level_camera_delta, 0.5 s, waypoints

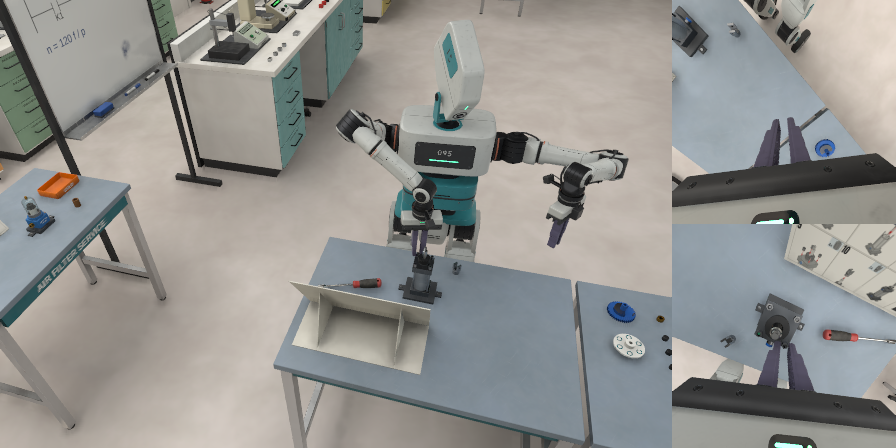R 249 1185 1217, 0 100 0, -100 0 1, 14. L 668 1091 1152, 0 100 -1, 77 1 64, 14. Base. Camera 1348, -2 65 76, 100 3 0

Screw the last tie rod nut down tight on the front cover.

R491500494500366500500 L500500500 B500500500
